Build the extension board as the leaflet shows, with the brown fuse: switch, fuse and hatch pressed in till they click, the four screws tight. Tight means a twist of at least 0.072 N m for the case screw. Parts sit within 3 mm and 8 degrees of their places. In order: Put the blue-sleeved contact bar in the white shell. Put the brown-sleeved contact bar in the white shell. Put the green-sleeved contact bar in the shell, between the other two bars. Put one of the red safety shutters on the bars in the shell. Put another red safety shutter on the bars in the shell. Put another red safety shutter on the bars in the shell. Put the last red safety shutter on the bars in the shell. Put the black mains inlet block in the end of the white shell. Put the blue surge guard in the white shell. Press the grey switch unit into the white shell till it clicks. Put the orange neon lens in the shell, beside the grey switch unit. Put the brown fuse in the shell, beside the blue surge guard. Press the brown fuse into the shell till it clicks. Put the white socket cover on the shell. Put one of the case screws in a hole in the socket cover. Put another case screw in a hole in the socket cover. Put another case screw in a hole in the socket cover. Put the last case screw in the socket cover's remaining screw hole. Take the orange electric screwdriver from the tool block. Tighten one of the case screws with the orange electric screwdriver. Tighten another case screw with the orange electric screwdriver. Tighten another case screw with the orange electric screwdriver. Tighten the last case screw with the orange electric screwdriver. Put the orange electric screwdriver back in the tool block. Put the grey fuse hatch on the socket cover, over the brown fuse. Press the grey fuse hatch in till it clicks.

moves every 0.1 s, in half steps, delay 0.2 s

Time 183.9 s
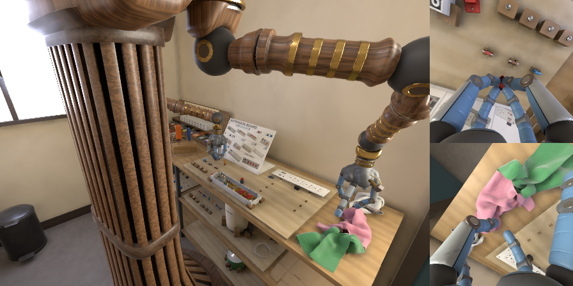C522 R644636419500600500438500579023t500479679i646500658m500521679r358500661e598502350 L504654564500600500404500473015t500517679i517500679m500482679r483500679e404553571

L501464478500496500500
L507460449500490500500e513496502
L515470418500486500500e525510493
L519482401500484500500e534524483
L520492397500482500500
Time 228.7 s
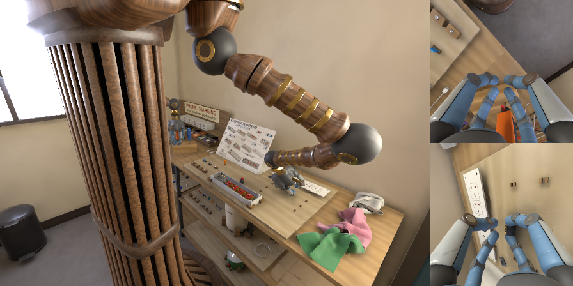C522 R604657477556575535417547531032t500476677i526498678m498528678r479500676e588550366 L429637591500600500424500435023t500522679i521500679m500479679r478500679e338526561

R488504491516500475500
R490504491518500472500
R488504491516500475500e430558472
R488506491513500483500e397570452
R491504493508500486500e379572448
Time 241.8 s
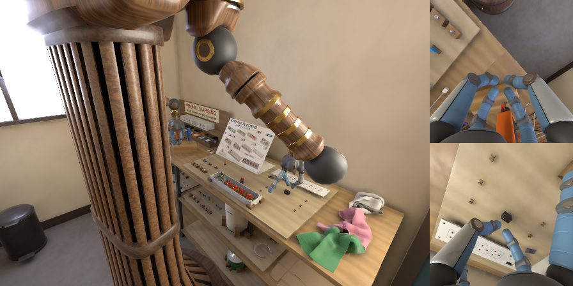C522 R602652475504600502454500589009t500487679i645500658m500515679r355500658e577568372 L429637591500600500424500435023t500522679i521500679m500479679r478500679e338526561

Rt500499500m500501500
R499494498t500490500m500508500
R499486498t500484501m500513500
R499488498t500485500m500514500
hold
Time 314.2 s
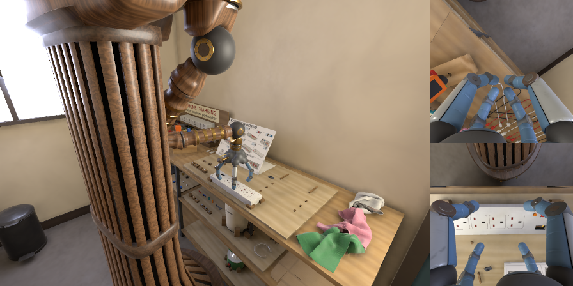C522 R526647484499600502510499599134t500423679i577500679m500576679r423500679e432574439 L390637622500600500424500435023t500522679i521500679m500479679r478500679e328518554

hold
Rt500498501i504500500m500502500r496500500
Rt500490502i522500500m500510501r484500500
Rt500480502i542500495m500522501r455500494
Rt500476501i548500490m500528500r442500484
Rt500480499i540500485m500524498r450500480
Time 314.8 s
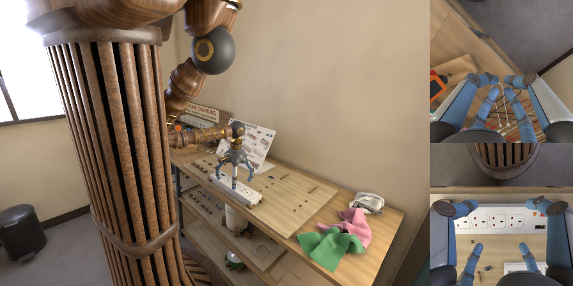C522 R526647484499600501510499599146t500417680i589500680m500582680r414500679e432574440 L390637622500600500424500435023t500522679i521500679m500479679r478500679e327518554

Rt500487498i524500487r473500484
Rt500492498i516500489r488500490
Ri511500491
Rt500499499i508500493
R495498504t500510500m500494500
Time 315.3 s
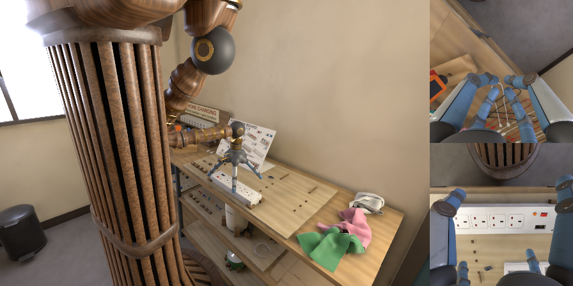C522 R526647484499600501510499599195t500390679i640500662m500609679r356500659e432574440 L390637622500600500424500435023t500522679i521500679m500479679r478500679e327518554

R485498516t500513500m500488500
R475498526t500512500m500488500
R472498529t500508500m500489500
R471498532t500505500m500489500e485484505
R469498533t500504500m500489500e484482508
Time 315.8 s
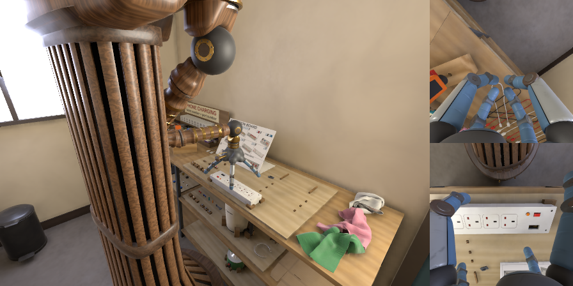C522 R522646488499600501510499599175t500403679i646500657m500597679r354500657e431573440 L390637622500600500424500435023t500522679i521500679m500479679r478500679e327518554

R471498532t500505500m500489500
R471498532t500507500m500489500
R469498533500502500500t500508500m500488500
R469498533t500508500m500488500
R471498532t500508500m500488500e488484509
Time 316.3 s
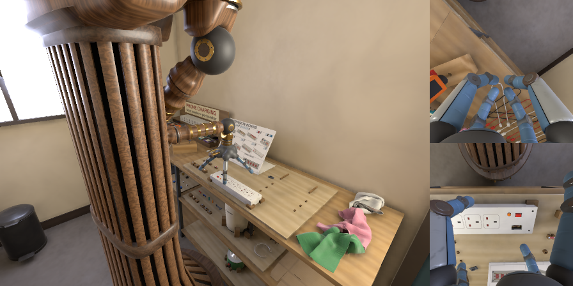C522 R514646498499600501510499599150t500412679i646500657m500581679r354500657e427569442 L390637622500600500424500435023t500522679i521500679m500479679r478500679e327518554

R471498532t500508500m500488500e488484509
R471498532t500508500m500488500e490486508
R471498532499500498500t500508500m500488500e492488507
R472498534t500508500m500488500e493488509
R472498534t500511500m500488500e495488508
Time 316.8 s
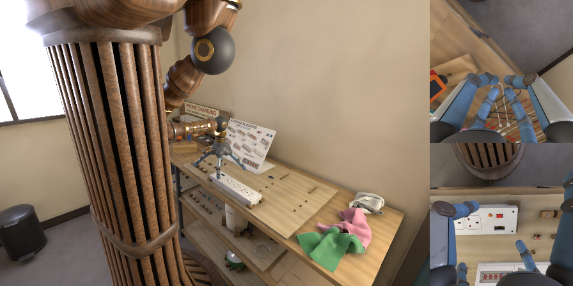C522 R506646507499600501511500599119t500425679i646500657m500563679r354500657e424565443 L390637622500600500424500435023t500522679i521500679m500479679r478500679e327518554

R471498532t500512500m500488500e495488508
R469498533t500512500m500488495e499496503
R469498533t500512499m500487490e508514493
R471500532t500513500m500489489e512516491
R471502532t500512498m500489488
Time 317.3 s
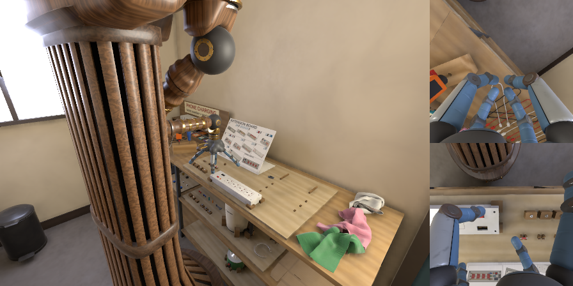C522 R497646517500600500511500599084t500441679i646500657m500545677r354500657e423563445 L390637622500600500424500435023t500522679i521500679m500479679r478500679e327518554

R473502531t500512494m500489492
R471502532t500512489m500489496
R469504533t500511487m500490499
R470508530t500512490m500495500
R474514529500500500500t500509495m500494500
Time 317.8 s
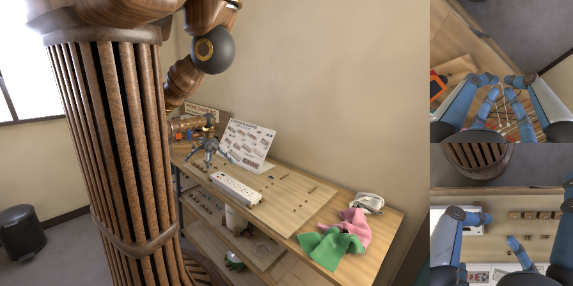C522 R489647526500600500511500599047t500461671i646500657m500528663r354500657e424564446 L390637622500600500424500435023t500522679i521500679m500479679r478500679e328518554

R479518523t500507498m500495500
R486522514t500505500
R494520507t500504500
R498510501t500504500
R499502498t500506500
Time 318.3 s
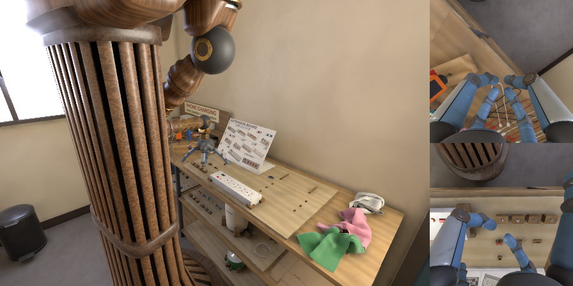C522 R484652533500600499511501599027t500474663i646500657m500520663r354500657e425563448 L390637622500600500424500435023t500522679i521500679m500479679r478500679e328518554

Rt500502499i500500501m500498499r501500501
Rt500503498i498500502m500495497r503500503
Rt500501499i500500501m500499499r500500501
Rt500502500m500501500
Rt500501501i504500496
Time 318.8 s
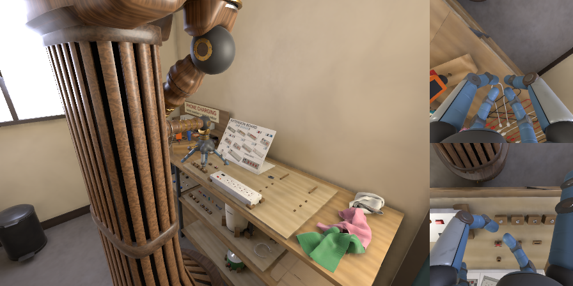C522 R483653533500600500511500599018t500479662i645500658m500517662r355500659e426563449 L390637622500600500424500435023t500522679i521500679m500479679r478500679e327518554

Ri504500496m500502501
hold
R501498497
Ri504500496
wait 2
R498510494500498500500
R495524491500496500500
R497532491
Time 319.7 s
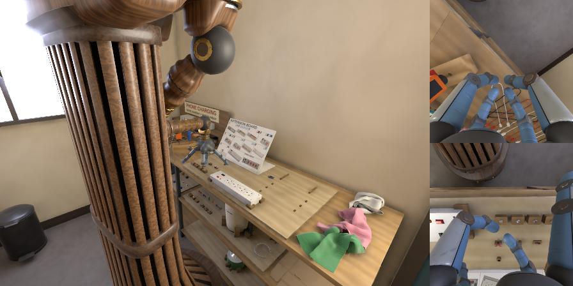C522 R484653533500600500511500599019t500480663i643500660m500519663r354500658e426563449 L390637622500600500424500435023t500522679i521500679m500479679r478500679e328518554

R498532494
R499524498
R500514500502500499500
R499506498
hold
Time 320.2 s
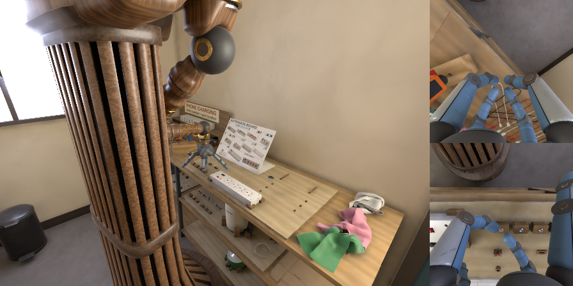C522 R483661532500600499510501600019t500480663i643500660m500519663r354500658e428566447 L390637622500600500424500435023t500522679i521500679m500479679r478500679e328518554

hold
R501500497
hold
hold
hold
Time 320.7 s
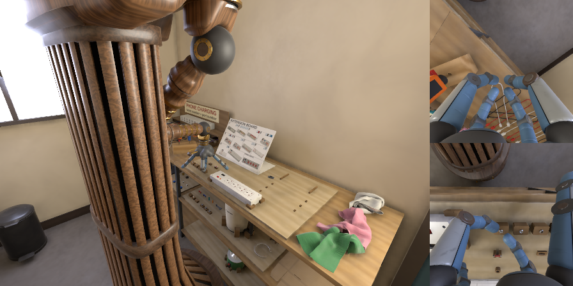C522 R483662532500600500509500600019t500480663i643500660m500519663r354500658e428567447 L390637622500600500424500435023t500522679i521500679m500479679r478500679e328518554

R501498496t500503500i503500497m500498500
Rt500505500m500495500
R501498497t500505500
Rt500505500i503500497m500495500
Rt500505500m500495500
Rt500505500m500495500
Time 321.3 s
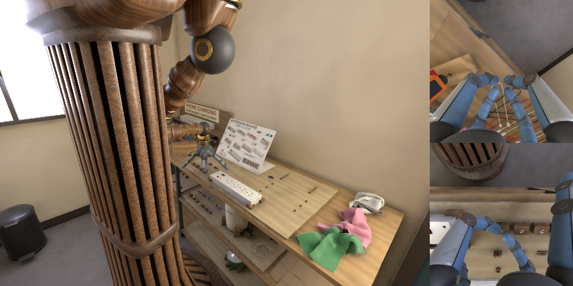C522 R483661532500600500509500600010t500485663i643500661m500515663r354500658e428567447 L390637622500600500424500435023t500522679i521500679m500479679r478500679e328518554

Rt500505500m500495500
Rt500505500m500495500
Rt500501498m500497497
Rt500503496i500500499m500494494r504500504
Ri496500503r507500506
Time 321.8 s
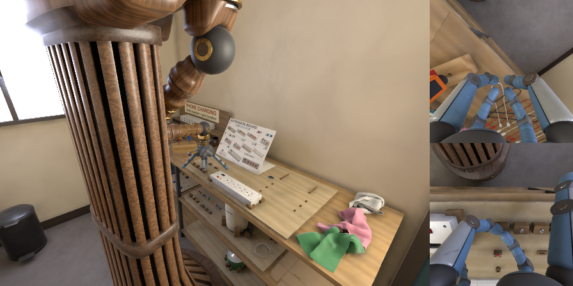C522 R483661532500600500510500600001t500490665i642500661m500511665r354500658e428567447 L390637622500600500424500435023t500522679i521500679m500479679r478500679e328518554

Rt500505497i495500504m500493496r508500507
Ri496500503r508500507
R501492496
R501486496i499500500r504500503
R499482498m500493495r504500503
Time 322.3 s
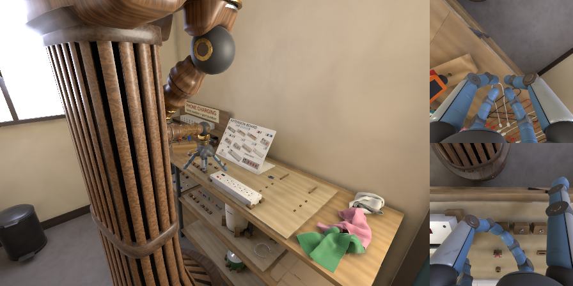C522 R483661532500600500509500600002t500490664i633500668m500511664r363500666e428567447 L390637622500600500424500435023t500522679i521500679m500479679r478500679e328518554

R499480498
R499478498i504500497r501500501
R499478498
R499484498
hold
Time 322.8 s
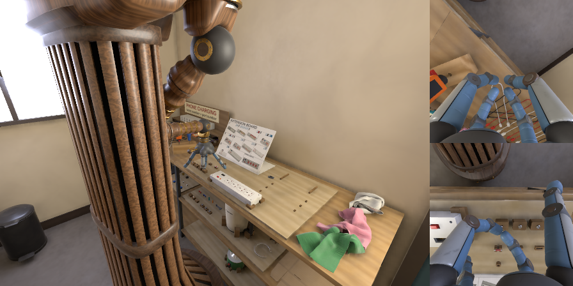C522 R483656532500600500509500600002t500490664i627500672m500511664r369500669e427566446 L390637622500600500424500435023t500522679i521500679m500479679r478500679e328518554

hold
R501498497
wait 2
R509484490
R520472478500498500500
R538468458500492500500e495502491
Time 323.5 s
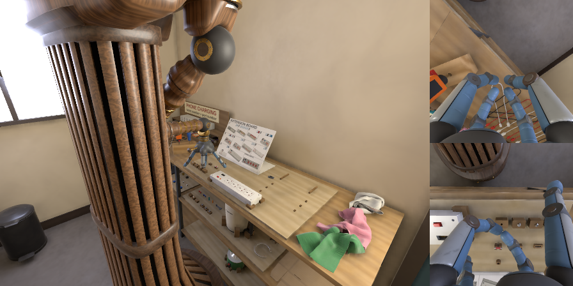C522 R483655532500600500509500600002t500490664i627500672m500511664r369500670e426565447 L390637622500600500424500435023t500522679i521500679m500479679r478500679e328518554

R556472439500490500500
R568478428500488500500
R571484427498488501500
R571488427498488501500
R571490427498488501500e522528485
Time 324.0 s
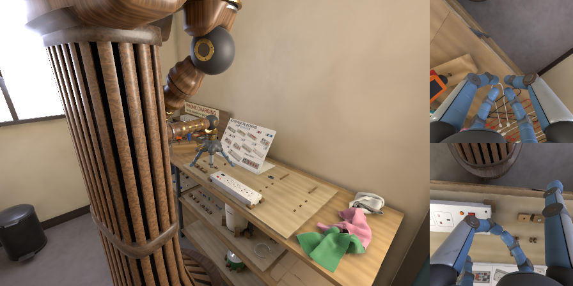C522 R497647518500600501501499600002t500490664i627500672m500511664r369500670e426568442 L390637622500600500424500435023t500522679i521500679m500479679r478500679e327518554

R572490425498488501500e525528487
R571490425498488501500e529530485
R571492427500488500500e532532484
R573494426500488500500e535532485
R572494425498488501500e538532486
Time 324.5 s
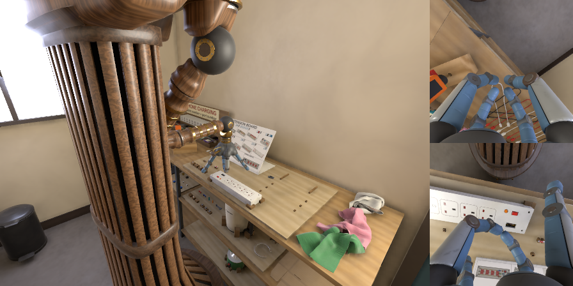C522 R516645499500600500489500599002t500490664i627500672m500511664r369500670e433576437 L390637622500600500424500435023t500522679i521500679m500479679r478500679e327518554

R571494425497488499500e540532487
R571496427499488498500e544532486
R571496427500488500500e548532487
R572498425498488501500e553532487
R571504425498488501500e553532487
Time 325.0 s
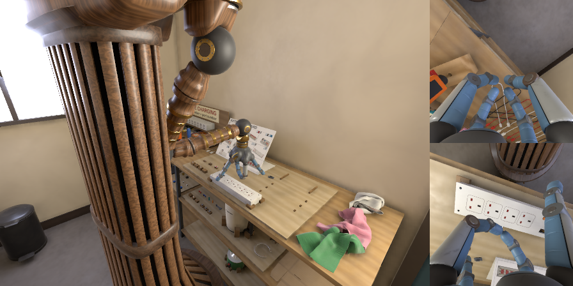C522 R536643479500600500477500597002t500490664i627500672m500511664r369500670e443585432 L390637622500600500424500435023t500522679i521500679m500479679r478500679e328518554

R568514428500488500500e550528486
R562522437500490500500e545524484
R542526457e528514490
R521526475500498500500
R507518489
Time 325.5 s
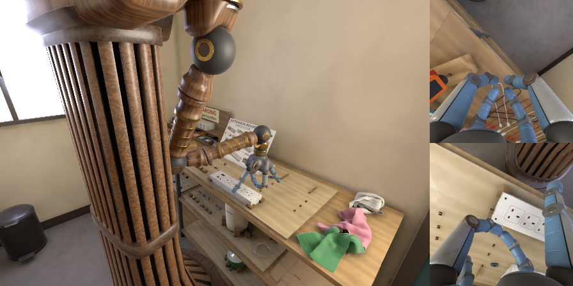C522 R554647461500600500467500594002t500490664i627500672m500511664r369500670e457593428 L390637622500600500424500435023t500522679i521500679m500479679r478500679e327518554

hold
R499502498
hold
hold
hold
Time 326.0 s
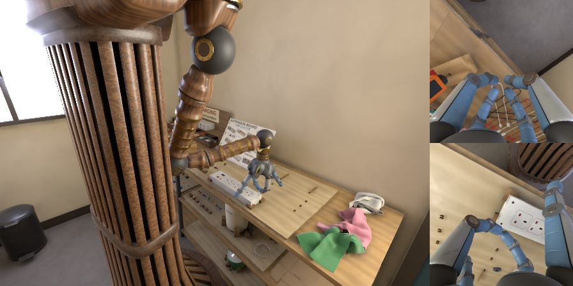C522 R556650460500600500467500594002t500490664i627500672m500511664r369500670e459594427 L390637622500600500424500435023t500522679i521500679m500479679r478500679e328518554

R499506496
R499512496
R499512496
R501510496
R501510497
R501508497
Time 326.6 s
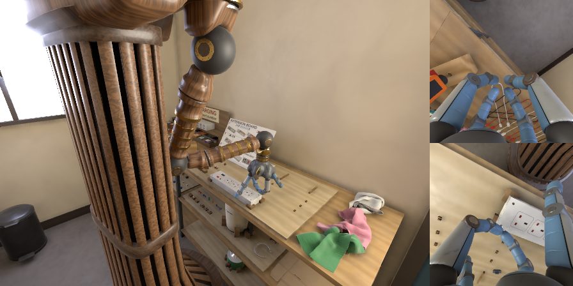C522 R556652459500600500467500594002t500490664i627500672m500511664r369500670e458594427 L390637622500600500424500435023t500522679i521500679m500479679r478500679e328518554

hold
hold
hold
R498498501490500495500
R498500505479500490500e499502496
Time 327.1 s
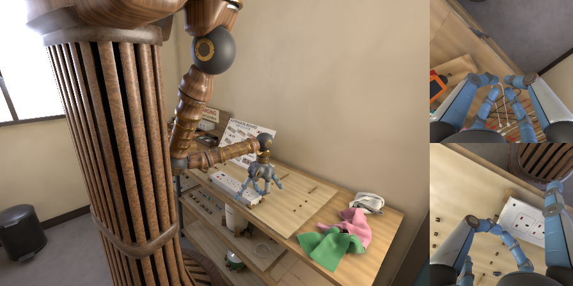C522 R556654459500600500467500594002t500490664i627500672m500511664r369500670e458594427 L390637622500600500424500435023t500522679i521500679m500479679r478500679e328518554

R498502507475500490500
R498502505473500491500t500504497i505500497m500492494
R498502505476500492500
R497502503480500492500
R498500501488500496500
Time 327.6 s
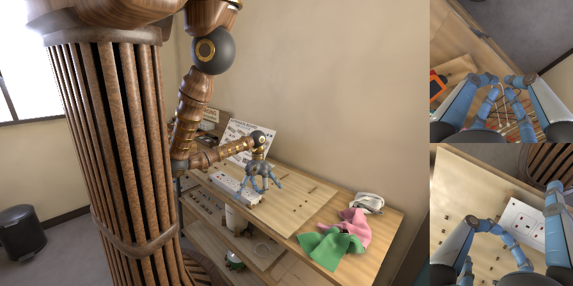C522 R555654460507598480468522592002t500490664i628500672m500511664r369500670e459595425 L390637622500600500424500435023t500522679i521500679m500479679r478500679e327518554

R499500498
R501502497
hold
R501502497
hold
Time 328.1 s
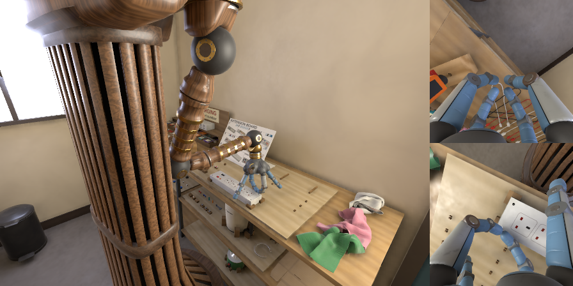C522 R555654461510596472468529590002t500490664i631500670m500511664r369500670e461596424 L390637622500600500424500435023t500522679i521500679m500479679r478500679e327518554

R501502496508500504500
R500500494515500505500e486492509
R502498493519500506500
R501498491522500507500
R503500490522500507500
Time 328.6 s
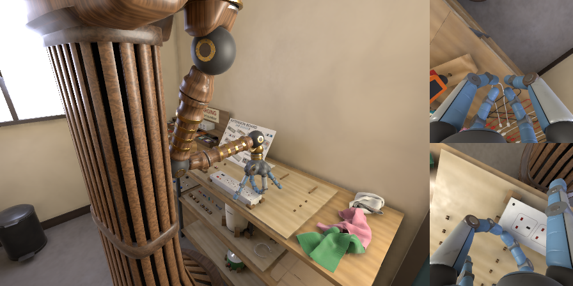C522 R555655460507598479468522592002t500490664i631500670m500511664r369500670e460595425 L390637622500600500424500435023t500522679i521500679m500479679r478500679e327518554

R503500490522500507500
R504500492519500506500
R502500493515500505500t500505496m500495496
hold
hold
